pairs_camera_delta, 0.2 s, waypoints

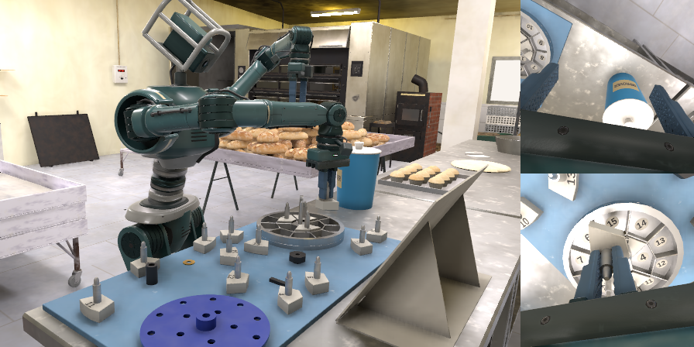R 174 53 1142, -3 98 21, -84 9 -54, 13. L 128 -251 1474, -3 98 21, 36 -18 91, 110. Base. Camera 436, 3 -98 -21

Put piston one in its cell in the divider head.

R: position x=-4 y=-5 z=+28 rotation rx=-0.6 ry=+18.9 rz=+4.6 grip=-13 | L: position x=+0 y=+0 z=+0 | base forward=+0 left=+0 turn_left=+0.0
